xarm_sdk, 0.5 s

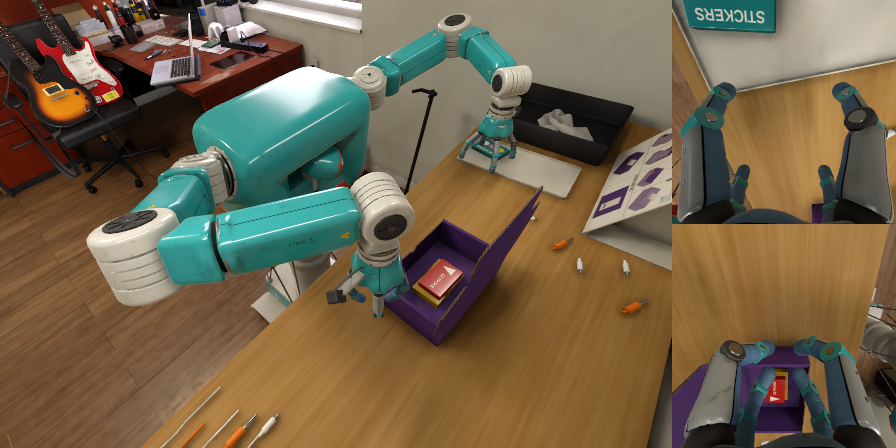R 472 -208 171, 0 0 -100, -68 74 0, 32, tips 0 -23 123, 23 0 123, 0 23 123, -22 0 123. L 398 410 86, 1 -1 -100, 80 60 0, 125, tips 0 69 123, 69 0 123, 0 -69 123, -69 0 123. Base. Camera 642 -446 672, -50 47 -73, 73 68 -6
right.set_servo_cartesian([472.1, -207.6, 170.6, -179.9, 0.1, -137.4])
right.set_gripper_position(215)
right.move_thumb(0.0, -22.7, 123.1)
right.move_index(22.7, 0.0, 123.3)
right.move_middle(0.0, 22.6, 123.1)
right.move_ring(-22.3, 0.0, 123.4)
left.set_servo_cartesian([397.9, 409.6, 86.2, 179.9, 0.7, 126.7])
left.set_gripper_position(840)
left.move_thumb(0.0, 69.3, 123.0)
left.move_index(69.0, 0.0, 123.2)
left.move_middle(0.0, -68.7, 123.4)
left.move_ring(-69.3, 0.0, 123.3)
base.move(0.0, 0.0, 0.0)

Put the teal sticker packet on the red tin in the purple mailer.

right.set_servo_cartesian([472.4, -207.6, 170.4, -179.9, 0.1, -137.4])
right.set_gripper_position(216)
right.move_thumb(0.0, -22.4, 123.3)
right.move_index(23.0, 0.0, 123.6)
right.move_middle(0.0, 22.7, 123.5)
right.move_ring(-22.4, 0.0, 123.7)
left.set_servo_cartesian([362.3, 552.5, 66.2, 179.5, 0.0, 124.9])
left.set_gripper_position(842)
left.move_thumb(0.0, 69.2, 122.6)
left.move_index(69.5, 0.0, 123.3)
left.move_middle(0.0, -69.1, 123.6)
left.move_ring(-69.3, 0.0, 123.4)
